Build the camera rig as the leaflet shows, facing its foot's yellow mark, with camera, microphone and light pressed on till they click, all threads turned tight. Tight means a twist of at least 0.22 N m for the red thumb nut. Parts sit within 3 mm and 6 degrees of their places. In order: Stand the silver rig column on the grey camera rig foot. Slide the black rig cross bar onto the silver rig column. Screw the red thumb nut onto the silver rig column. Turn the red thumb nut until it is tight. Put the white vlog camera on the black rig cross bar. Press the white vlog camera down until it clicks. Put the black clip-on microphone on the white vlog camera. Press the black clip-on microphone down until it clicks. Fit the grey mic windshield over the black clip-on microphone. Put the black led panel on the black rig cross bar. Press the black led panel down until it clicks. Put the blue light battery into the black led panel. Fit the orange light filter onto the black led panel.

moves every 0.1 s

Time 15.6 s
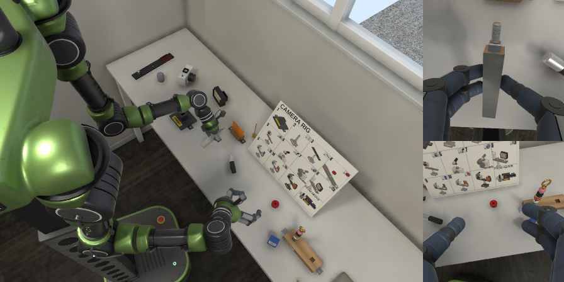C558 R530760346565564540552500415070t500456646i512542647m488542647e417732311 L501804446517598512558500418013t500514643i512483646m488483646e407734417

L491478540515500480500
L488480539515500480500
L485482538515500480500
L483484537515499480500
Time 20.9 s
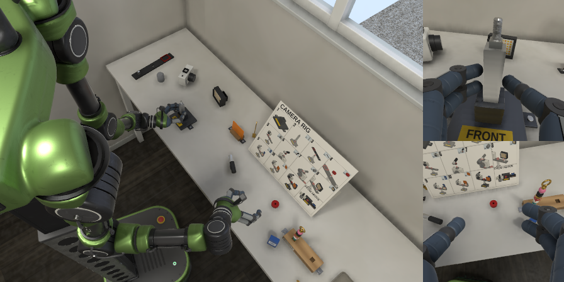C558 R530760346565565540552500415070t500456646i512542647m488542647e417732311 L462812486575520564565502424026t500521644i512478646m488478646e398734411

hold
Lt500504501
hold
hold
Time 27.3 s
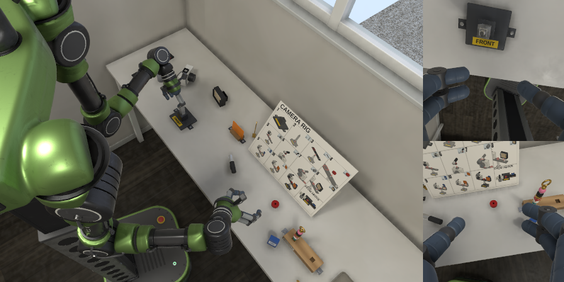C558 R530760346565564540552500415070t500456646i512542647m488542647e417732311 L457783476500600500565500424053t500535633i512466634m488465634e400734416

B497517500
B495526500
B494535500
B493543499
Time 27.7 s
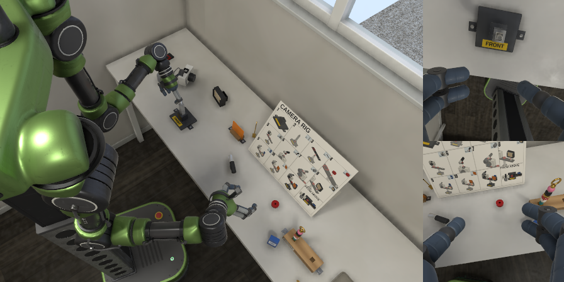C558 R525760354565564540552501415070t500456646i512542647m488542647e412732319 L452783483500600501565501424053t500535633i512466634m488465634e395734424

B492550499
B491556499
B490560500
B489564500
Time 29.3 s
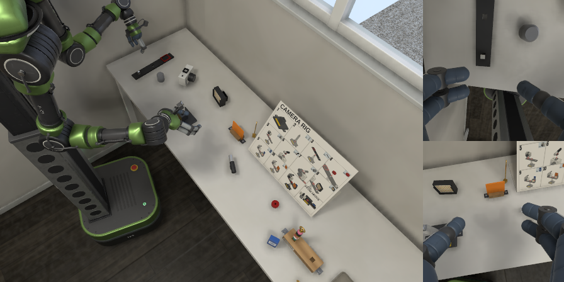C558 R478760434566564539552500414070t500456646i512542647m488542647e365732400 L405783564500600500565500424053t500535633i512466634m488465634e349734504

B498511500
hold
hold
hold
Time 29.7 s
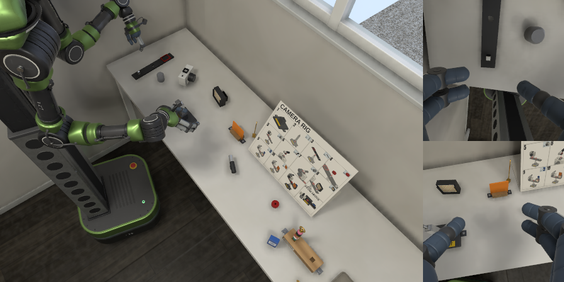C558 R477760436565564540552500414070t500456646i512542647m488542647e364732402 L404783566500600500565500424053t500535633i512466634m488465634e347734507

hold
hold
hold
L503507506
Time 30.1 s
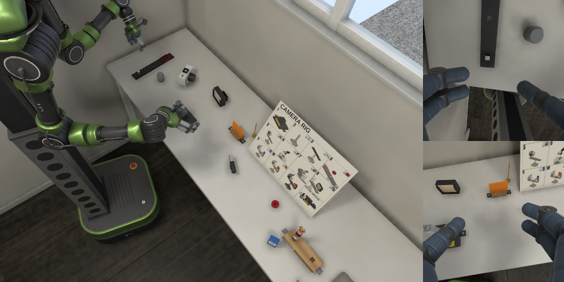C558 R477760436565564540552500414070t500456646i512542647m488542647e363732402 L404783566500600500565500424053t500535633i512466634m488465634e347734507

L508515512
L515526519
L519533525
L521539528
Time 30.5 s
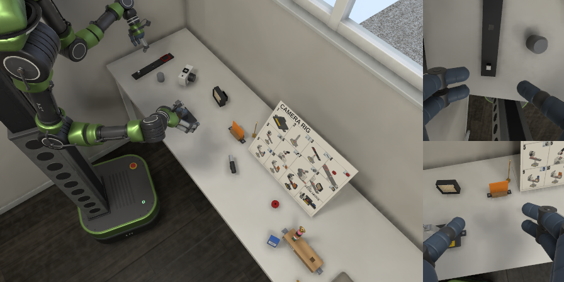C558 R477760436565564540552500414070t500456646i512542647m488542647e363732402 L408790571500600500565500424053t500535633i512466634m488465634e351734512

L520541528500499499500
L517542524
L513540519
L509534512
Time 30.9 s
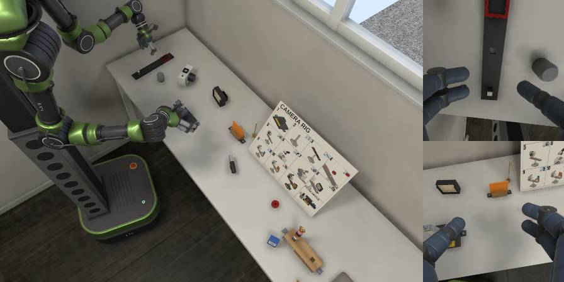C558 R477760436565565540552500414070t500456646i512542647m488542647e363732402 L414803580500600499565499424053t500535633i512466634m488465634e357732522

L505526507
L502516503
hold
L500502500
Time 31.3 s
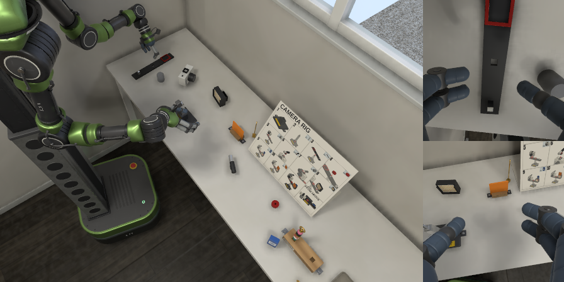C558 R477760436565564540552500414070t500456646i512542647m488542647e363732402 L416810582500600500565500424053t500535633i512466634m488465634e359731526

hold
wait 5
L499499498
hold
hold
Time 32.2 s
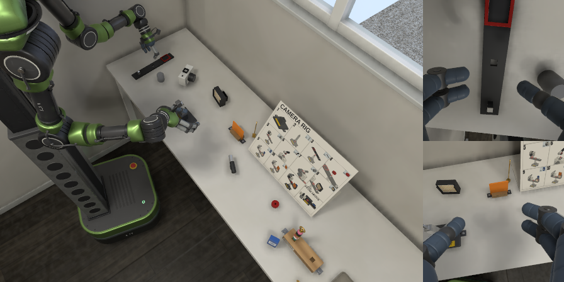C558 R477760436565564540552500414070t500456646i512542647m488542647e363732402 L416810582500600500565500424053t500535633i512466634m488465634e359731525

hold
L500507499
L500515500
L500524500
L500530500500499500500
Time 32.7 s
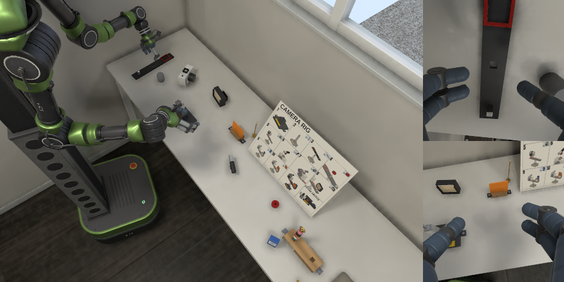C558 R476760436565564540552500414070t500456646i512542647m488542647e363732402 L416814582500600500565500424053t500535633i512466634m488465634e360730527

L499533499
L499533499
L499529499
L499525499
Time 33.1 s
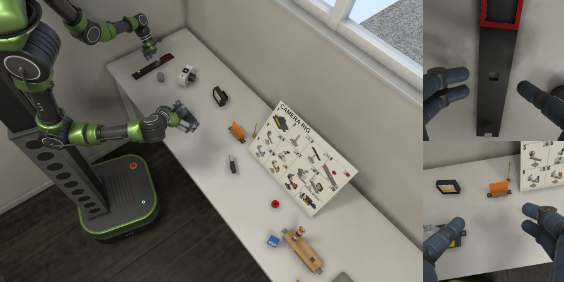C558 R477760436565564540552500414070t500456646i512542647m488542647e363732402 L416825582500600499566499425053t500535633i512466634m488465634e363728531

L499517499
L499512499
L500508500501500500500
L499507499
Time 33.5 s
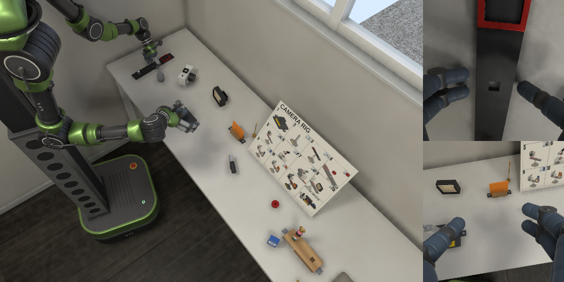C558 R477760436565564540552500414070t500456646i512542647m488542647e363732402 L416830582500600500566500425053t500535633i512466634m488465634e365727535

L500507499
L499507499
hold
Lt500495497i500505497m500505497
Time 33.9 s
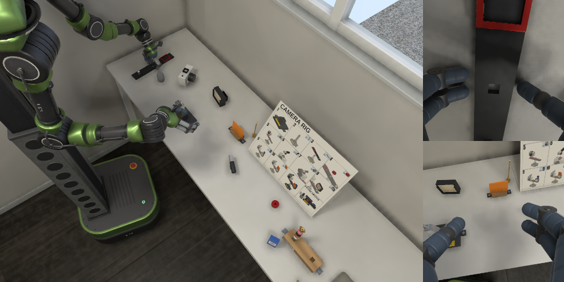C558 R476760436565564540552500414070t500456646i512542647m488542647e363732402 L416831582501600500566499425053t500535632i512465634m488465634e366726536

hold
Li500505498m500505498
Lt500496499i500503499m500504499
Lt500495501i500505500m500505500
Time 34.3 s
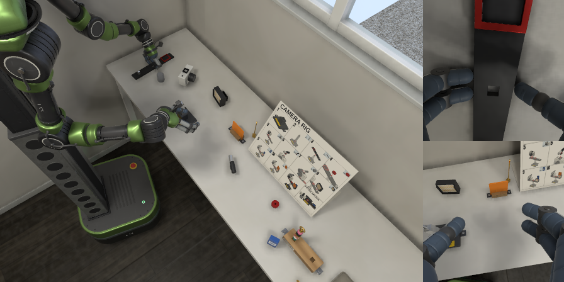C558 R477760436565564540552500414070t500456646i512542647m488542647e363732402 L417832582501600500566499425044t500531629i512471631m488471631e366726536

Lt500496501i500505500m500505500
Lt500500501i500501500m500501500
Lt500491496i500506497m500506497
Lt500482490i500513494m500513494
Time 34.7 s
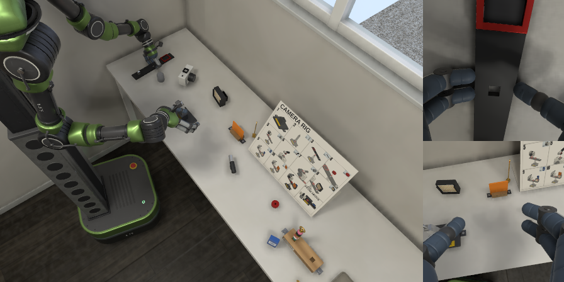C558 R477760436565564540552500414070t500456646i512542647m488542647e363732402 L417832582501600500566499425040t500530629i512473631m488473631e366726536

Lt500476486i500518492m500518492
Lt500478488
Li500518493m500518493
Lt500481491
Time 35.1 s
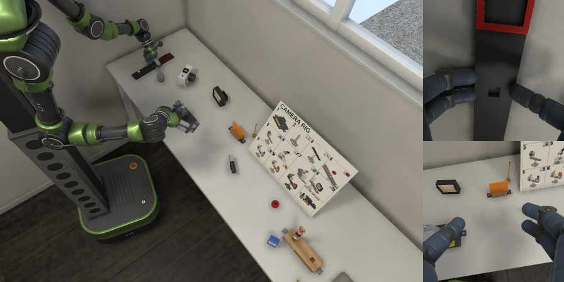C558 R476760436565564540552500414070t500456646i512542647m488542647e363732402 L416832582501600500566499425033t500525625i512475630m488474629e366726536

hold
hold
L499499499
L499494499
L499489498
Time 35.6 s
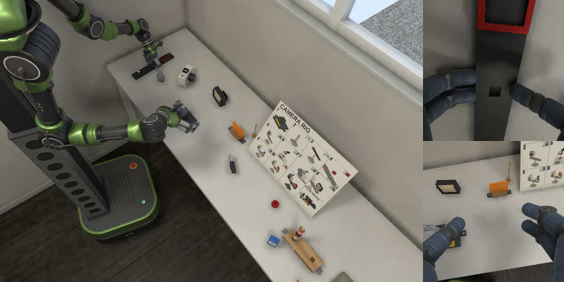C558 R477760436565564540552500414070t500456646i512542647m488542647e363732402 L416832582501600500566500425033t500526626i512475629m488475629e366726536

L499483498
L499472499t500479487
L499462499
L499448499
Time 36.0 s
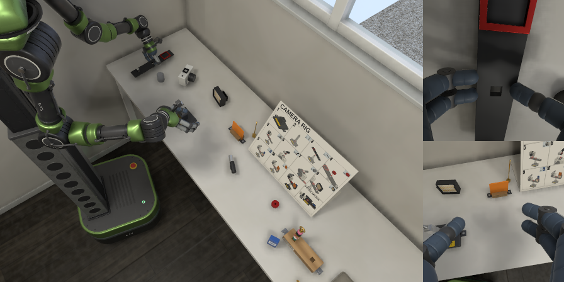C558 R477760436565565540552500414070t500456646i512542647m488542647e363732402 L416824582500600500566500425033t500526627i512476629m488476629e363729531

L499437499
L499430499
L499426499
L499425499
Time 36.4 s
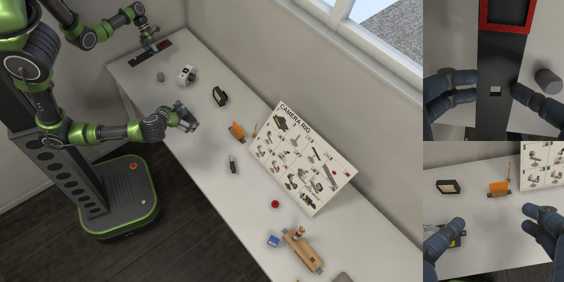C558 R476760436565564540552500414070t500456646i512542647m488542647e363732402 L416804582500600500566500425033t500526627i512476629m488476629e358731524

L499427499
L499435500
L499446499
L500465499
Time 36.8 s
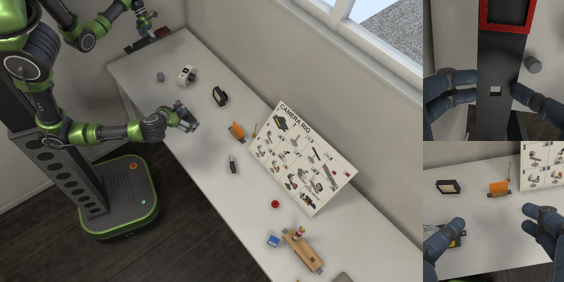C558 R477760436565564540552500414070t500456646i512542647m488542647e363732402 L416782582500600501566500425033t500526627i512476629m488476629e357732522

L500481499t500478486i500515494m500515494
hold
hold
hold
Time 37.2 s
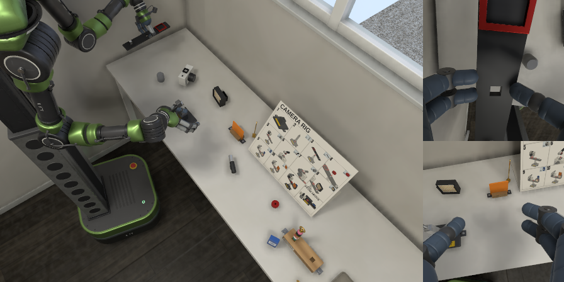C558 R477760436565564540552500414070t500456646i512542647m488542647e363732402 L416778582500600500566500425033t500526627i512476630m488476630e358731523

B500499500
B501496500
L499499499 B502491500
B504485500
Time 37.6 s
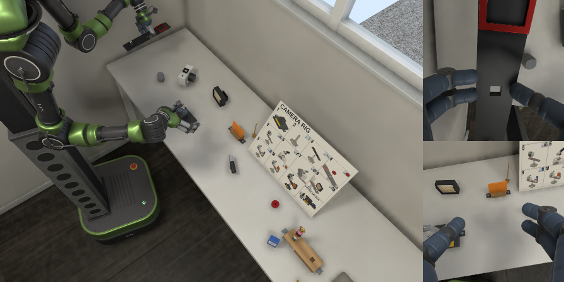C558 R477760435565564539552500414070t500456646i512542647m488542647e364732401 L417778580500600500566500425033t500526627i512476630m488476630e359731522

B506478500
B508471500
B509464500
B511459500
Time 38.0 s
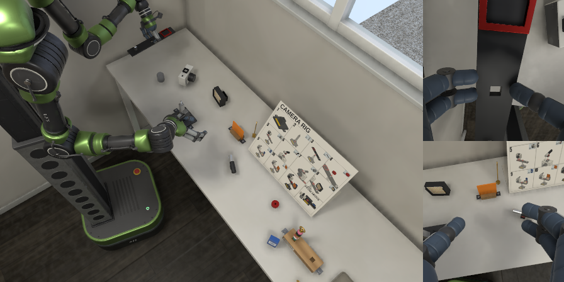C558 R485760424565565539552500414070t500456646i512542647m488542647e371732391 L425778570500600500566500425033t500526627i512476630m488476630e365731512

B512453500
B514448500
B515443500
B516440500
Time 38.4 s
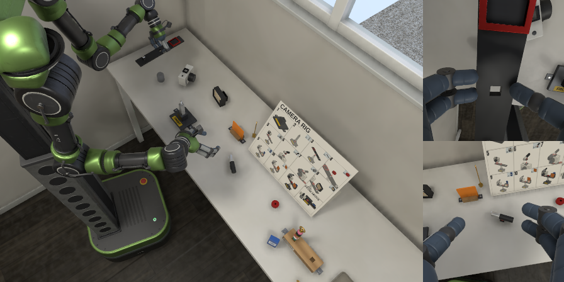C558 R498760406565564539552500414070t500456646i512542647m488542647e383732374 L438778552500600500566500425033t500526627i512476630m488476630e378731495

B516436500
Lt500478485i500515494m500515494 B517432500
B519429500
B520427500
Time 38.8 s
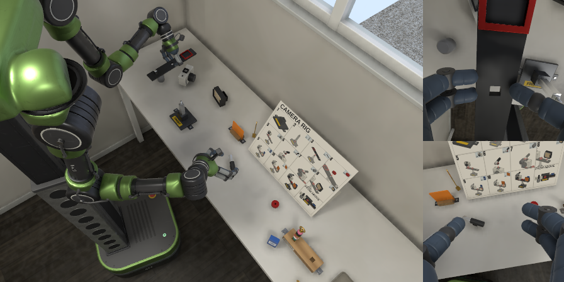C558 R515760382565564540552500414070t500456646i512542647m488542647e400732351 L455778528500600500566500425033t500525627i512475630m488475630e394731472

B520426500
B519425500
L499498499 B519425500
B520425500
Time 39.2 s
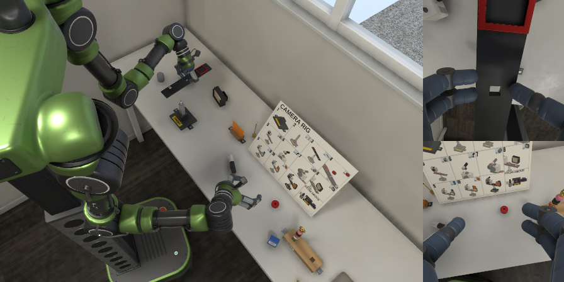C558 R534760357565565540552500414070t500456646i512542647m488542647e418732325 L473778502500600500566500425033t500525627i512475630m488475630e412731446

B520425500
B519427500
B518429500
B518432500
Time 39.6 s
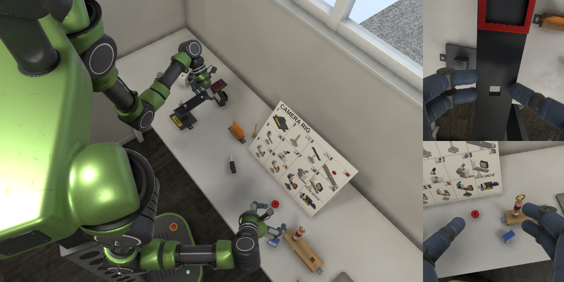C558 R551760331565565540552500414070t500456646i512542647m488542647e436732300 L491778477500600500566500425033t500525627i512475630m488475630e430731421

B517435500
B516439500
B515443500
B514447500
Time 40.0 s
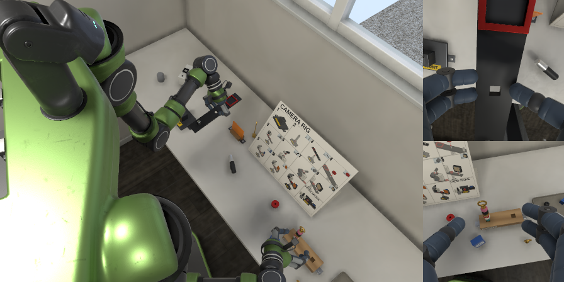C558 R566760311565564540552500414070t500456646i512542647m488542647e451732279 L506777456500600500566500425033t500525627i512475630m488475630e446731400

B512453500
B511458500
B510464500
B508470500
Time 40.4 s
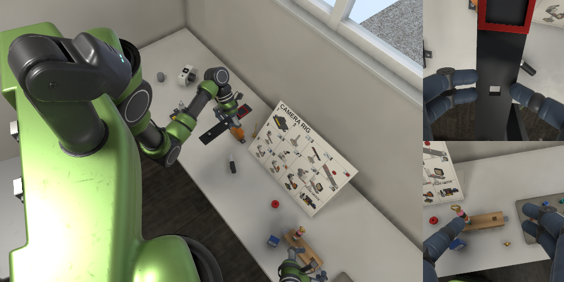C558 R576760296565564540552500414070t500456646i512542647m488542647e462732264 L516777442500600500566500425033t500525627i512475630m488475630e456731385

B506477500
B504484500
Lt500478484i500515494m500515494 B503490500
hold
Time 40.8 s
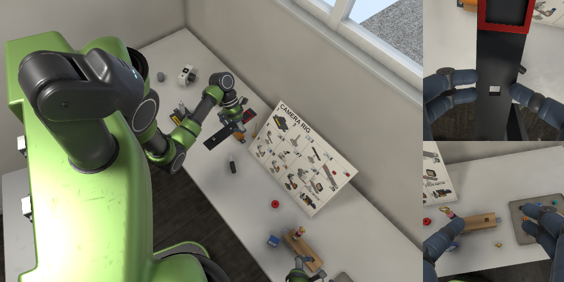C558 R580760291565564540552500414070t500456646i512542647m488542647e466732258 L520777437500600500566500425033t500525626i512475630m488475630e461731379

hold
hold
hold
hold
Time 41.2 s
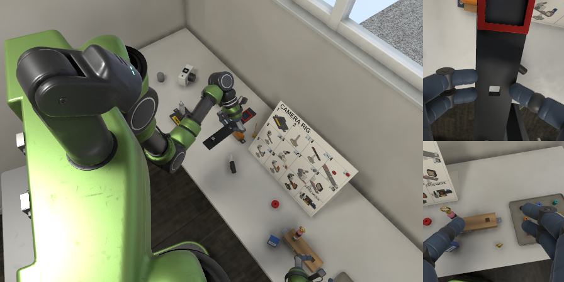C558 R580760292565564540552500414070t500456646i512542647m488542647e467732257 L519778438500600500566500425033t500525626i512475630m488475630e461731379

hold
L496499503500495500500
L490500509500490499500
L483501517500483499500
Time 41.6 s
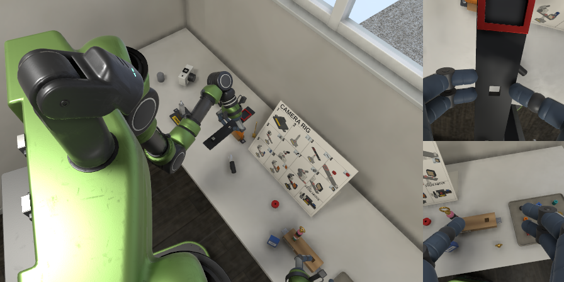C558 R580760292565564540552500414070t500456646i512542647m488542647e467732257 L518778439500600500570500429033t500525626i512475630m488475630e461731379

L477501522500479498500
L474500526500476498500
L473499527500475498500
L472499528500475498500
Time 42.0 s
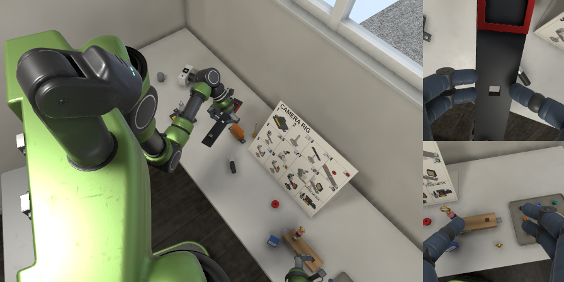C558 R580760292565564540552500414070t500456646i512542647m488542647e467732257 L510778448503600500586498450033t500525626i512475630m488475630e458732378

L472499529500475499500
L471499530500474499500
L471499530500474499500
L470500530501474498500
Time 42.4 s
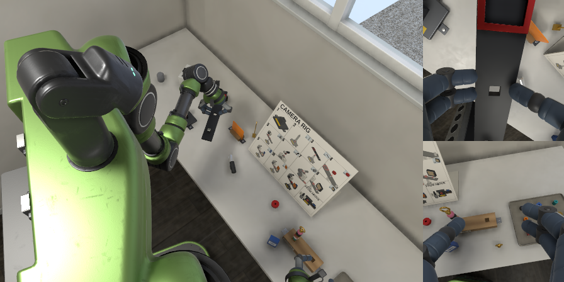C558 R580760292565564540552500414070t500456646i512542647m488542647e467732257 L502778457504600500597496476033t500525626i512475630m488475630e456732380

L470501530501475498500
L471503530501475498500
L471504529500475499500
L471505529500475499500
